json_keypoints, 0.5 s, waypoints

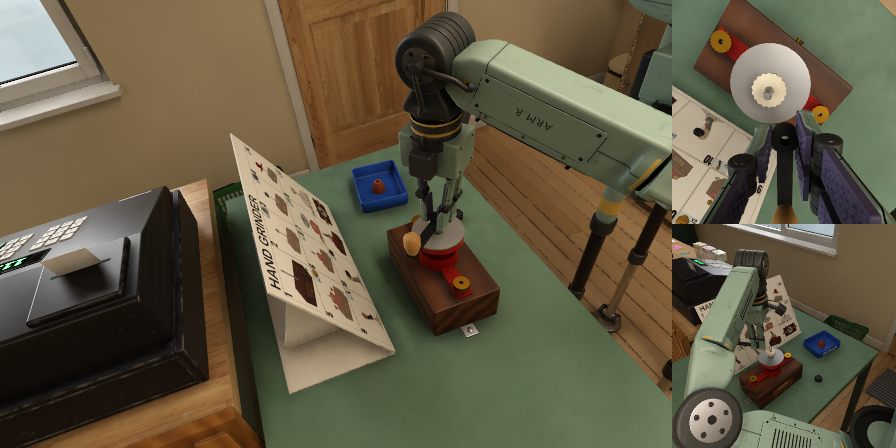R 631 -107 219, 0 0 -100, -43 90 0, 19. Base. Camera 915 273 672, -23 -69 -69, -87 46 -17
{"arm": {"points": [630.3, -106.7, 339.0, 639.2, -124.2, 219.0, 622.3, -88.9, 219.0]}, "base": [0.0, 0.0, 0.000]}

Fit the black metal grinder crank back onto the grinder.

{"arm": {"points": [608.8, -133.4, 340.2, 614.0, -143.1, 220.2, 604.7, -124.0, 220.2]}}
